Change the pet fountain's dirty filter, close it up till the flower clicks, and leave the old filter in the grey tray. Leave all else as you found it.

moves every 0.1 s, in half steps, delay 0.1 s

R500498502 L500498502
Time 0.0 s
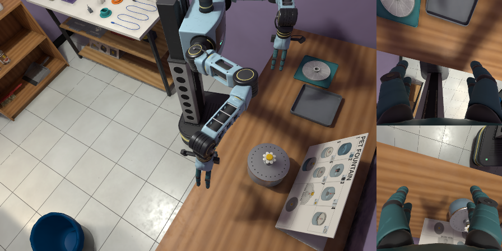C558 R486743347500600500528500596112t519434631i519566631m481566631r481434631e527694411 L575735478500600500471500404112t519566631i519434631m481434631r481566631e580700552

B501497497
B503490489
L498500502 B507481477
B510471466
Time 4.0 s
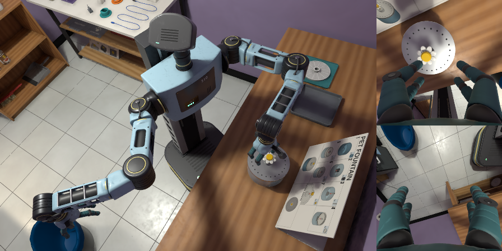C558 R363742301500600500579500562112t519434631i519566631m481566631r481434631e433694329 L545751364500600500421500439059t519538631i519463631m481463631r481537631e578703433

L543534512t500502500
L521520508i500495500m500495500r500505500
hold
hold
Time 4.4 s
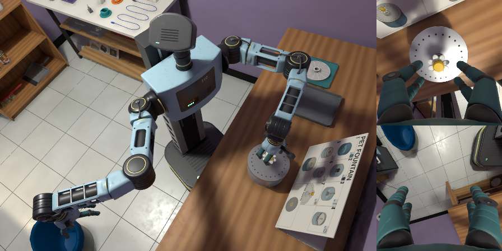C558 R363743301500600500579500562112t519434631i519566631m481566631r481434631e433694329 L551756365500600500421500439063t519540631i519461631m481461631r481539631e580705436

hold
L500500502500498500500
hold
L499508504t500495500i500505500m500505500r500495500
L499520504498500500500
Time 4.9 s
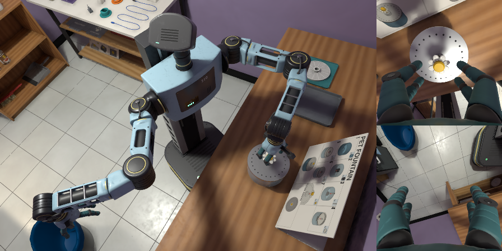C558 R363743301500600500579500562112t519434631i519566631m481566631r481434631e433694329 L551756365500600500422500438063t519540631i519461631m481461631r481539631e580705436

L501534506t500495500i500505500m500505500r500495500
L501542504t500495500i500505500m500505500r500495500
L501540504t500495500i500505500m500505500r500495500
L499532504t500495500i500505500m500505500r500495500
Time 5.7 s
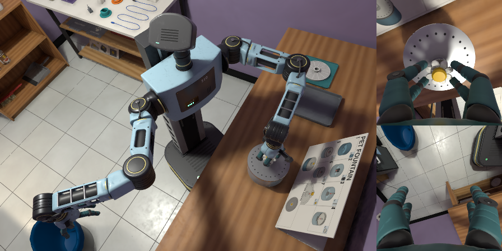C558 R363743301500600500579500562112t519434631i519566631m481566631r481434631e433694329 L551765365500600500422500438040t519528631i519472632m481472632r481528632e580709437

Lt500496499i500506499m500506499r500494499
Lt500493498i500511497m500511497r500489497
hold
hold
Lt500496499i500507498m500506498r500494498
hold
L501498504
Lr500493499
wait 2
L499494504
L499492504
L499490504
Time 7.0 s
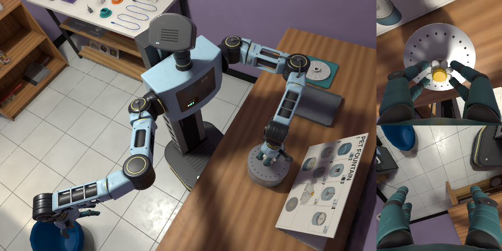C558 R363743301500600500579500562112t519434631i519566631m481566631r481434631e433694329 L551765365500600500421500438038t519528631i519473631m481473631r481528631e580709437

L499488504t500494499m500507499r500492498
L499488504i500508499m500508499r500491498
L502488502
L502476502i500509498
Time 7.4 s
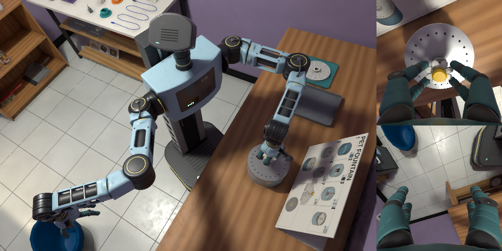C558 R363743301500600500579500562112t519434631i519566631m481566631r481434631e433694329 L551763366500600499422500438038t519527631i519473631m481473631r481527631e580709437

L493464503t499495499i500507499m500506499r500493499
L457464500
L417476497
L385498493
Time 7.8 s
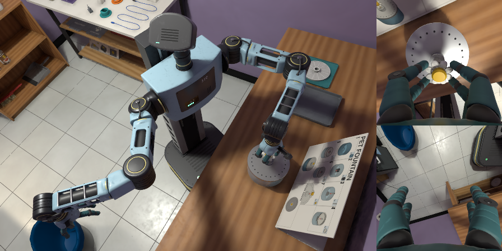C558 R363742301500600500579500562112t519434631i519566631m481566631r481434631e433694329 L545758365500600499422500438038t519527631i519473631m481473631r481527631e579706434

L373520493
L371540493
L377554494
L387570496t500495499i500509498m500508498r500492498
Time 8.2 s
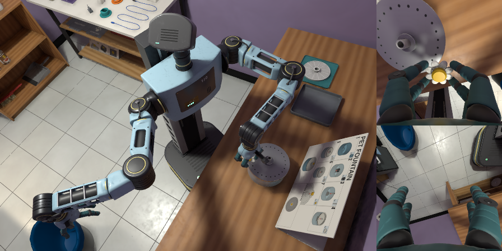C558 R363743301500600500579500562112t519434631i519566631m481566631r481434631e433694329 L523763363501600500422501438038t519527631i519473631m481473631r481527631e571709423

L399584498t500494499i500510498m500510498r500491498
L413600498r500490498
L427608497
L449602499
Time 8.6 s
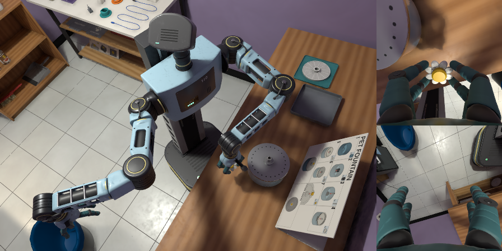C558 R363743301500600500579500562112t519434631i519566631m481566631r481434631e434694329 L506780362501600500422501438038t519527631i519473631m481473631r481527631e561717415

L469588500
L486566501
L495546503
L500524502
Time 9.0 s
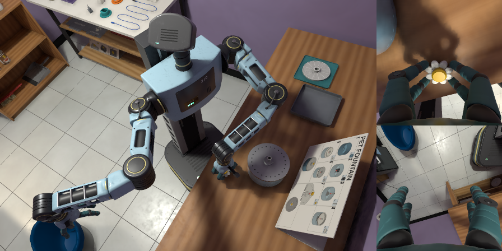C558 R363742301500600500579500562112t519434631i519566631m481566631r481434631e434694329 L502793362500600500422500438038t519527631i519473631m481473631r481527631e557723414

L502510502t499495499i501508498m501508498r501492498
Lt499496499i501507498m501506498r501494498
Li501507498
Li501507498
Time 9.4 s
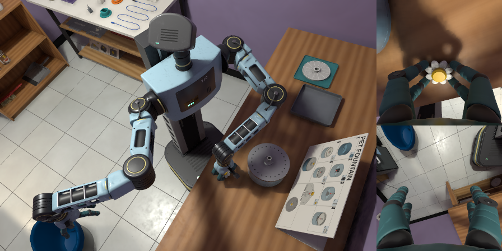C558 R363743301500600500579500562112t519434631i519566631m481566631r481434631e434694329 L502794362500600500422500438038t518527631i519473631m481473631r481527631e557724414

Lt500497499i500505499m500505499r500495499
Lt500499500i500502500m500502500r500498500
Lt500501500i500499500m500499500r500501500
Lt500503500i500497500m500497500r500503500
Lt500505500i500495500m500495500r500505500
Lt500507500i500493500m500493500r500507500
Lt500505500i500495500m500495500
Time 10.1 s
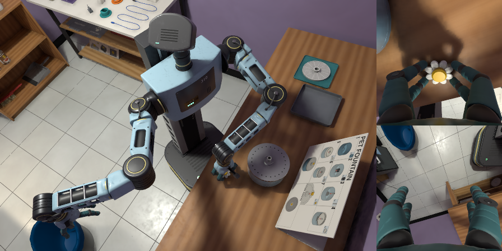C558 R363743301500600500579500562112t519434631i519566631m481566631r481434631e434694329 L502794362500600500422500438046t519531631i519469631m481469631r481531631e557724414

Lr500503500
L500496502i500499500
L500484502
L502466502
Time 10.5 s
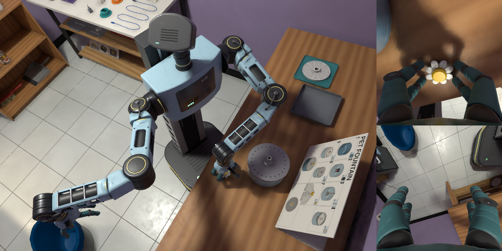C558 R363743301500600500579500562112t519434631i519566631m481566631r481434631e434694329 L502794362500600500422500438054t519535631i519465631m481465631r481535631e557723414

L511440504
L524418504
L542404506500498500500
L556400506
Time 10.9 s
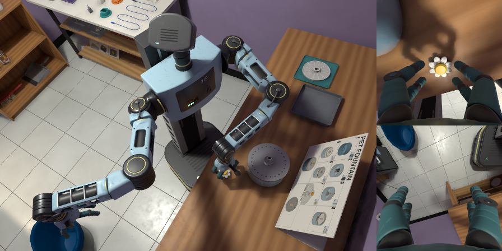C558 R363743301500600500579500562112t519434631i519566631m481566631r481434631e434694329 L505783362500600499422499438054t519535631i519465631m481465631r481535631e561718415

L574406507
L586416510
L598428510
L606440509
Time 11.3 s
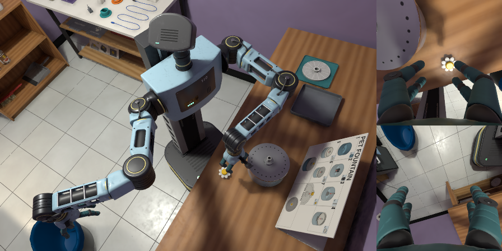C558 R363743301500600500579500562112t519434631i519566631m481566631r481434631e433694329 L517768363500600499422499437054t519535631i519465631m481465631r481535631e570710422

L612452510
L616462511
L614474513
L606486511
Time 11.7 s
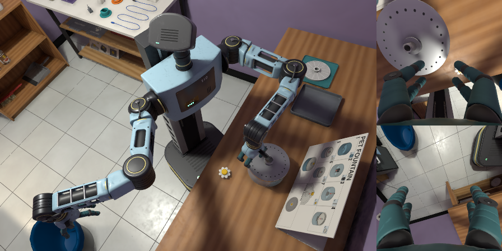C558 R363743301500600500579500562112t519434631i519566631m481566631r481434631e433694329 L537759365500600499422499437054t519535631i519465631m481465631r481535631e577707432

L582502509
L554512506
L526512503
hold
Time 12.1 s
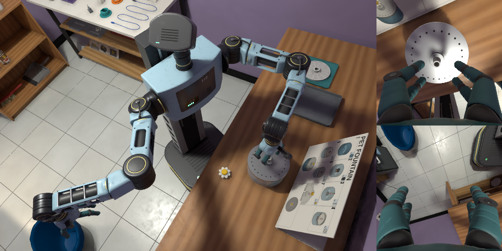C558 R363742301500600500579500562112t519434631i519566631m481566631r481434631e433694329 L550760366500600499422499437054t519535631i519465631m481465631r481535631e580707437

hold
L499500504
hold
L501502504t500495500i500505500m500505500r500495500
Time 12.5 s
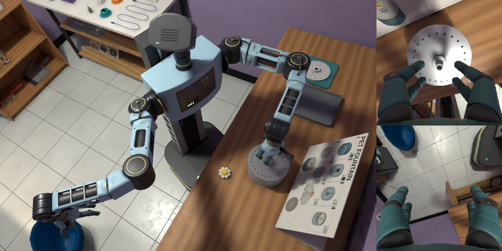C558 R363743301500600500579500562112t519434631i519566631m481566631r481434631e433694329 L551760366500600499422500437054t519535631i519465631m481465631r481535631e580708437

L502512502
L500524502t500495500i500505500m500505500r500495500
L500536500t500495500i500505500m500505500r500495500
L500544502t500495500i500505500m500505500r500495500
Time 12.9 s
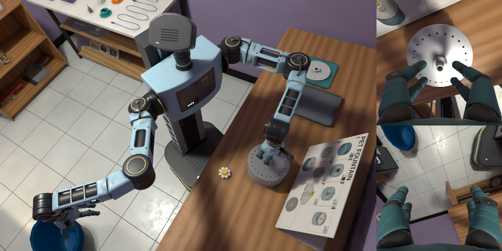C558 R363743301500600500579500562112t519434631i519566631m481566631r481434631e433694329 L551763366500600500422500437044t519530631i519470631m481470631r481530631e580709437

L500546502t500495500i500505500m500505500r500495500
L499540504t500495500i500505500m500505500r500495500
L500528502t500495500i500505500m500505500r500495500
L502518502t500496500i500505500m500505500r500495500
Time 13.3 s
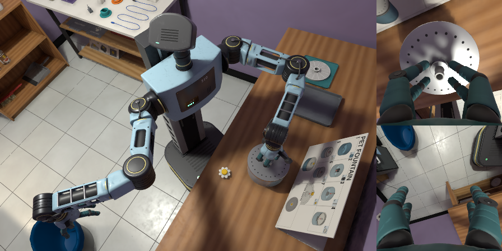C558 R363743301500600500579500562112t519434631i519566631m481566631r481434631e433694329 L551770366500600500422500437032t519523631i519475631m481475631r481524631e580712437

Lt500496500i500505500m500505500r500495500
Lt500496500i500505500m500505500r500495500
Lt500501500i500505500m500505500r500495500
Li500505500m500505500r500495500
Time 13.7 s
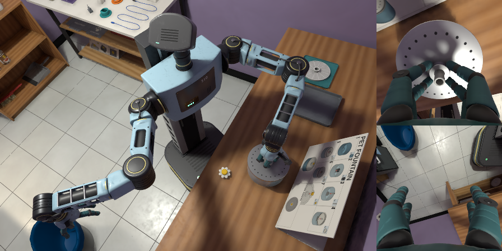C558 R363743301500600500579500562112t519434631i519566631m481566631r481434631e433694329 L551772365500600500422500437022t519519631i519481631m481481631r481519631e580713437

Lt500497499i500504499m500503499r500497499
L500500502t500491498i500511496m500510496r500490496
Lt500489497i500514494m500513495r500486494
Lt500492497
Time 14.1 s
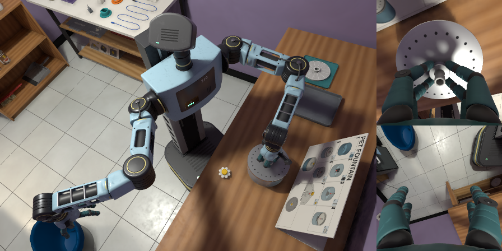C558 R363743301500600500579500562112t519434631i519566631m481566631r481434631e433694329 L551772365500600499422500437017t519517630i519484631m481484630r481517631e580713437

hold
L499496504
L499480504t499494498
L500462502
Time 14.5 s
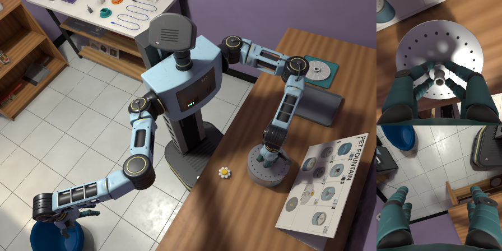C558 R363743301500600500579500562112t519434631i519566631m481566631r481434631e433694329 L551772366500600499422500437016t519517630i519484630m481484630r481516630e580712437

L500442502
L503430507
L509430530t500493498i500514495m500513495r500486495
L517440560t500491497i500516493m500515493r500484493e526470549
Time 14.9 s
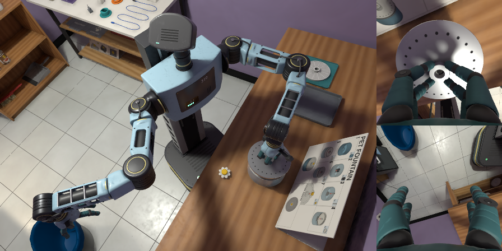C558 R363743301500600500579500562112t519434631i519566631m481566631r481434631e433694329 L551761367500600499422500437016t519517630i519484630m481484630r481516630e581708438

L527462594t500490496i500518492m500517492r500482492
L536484616m500516493
L539504629
L539518631t499491497
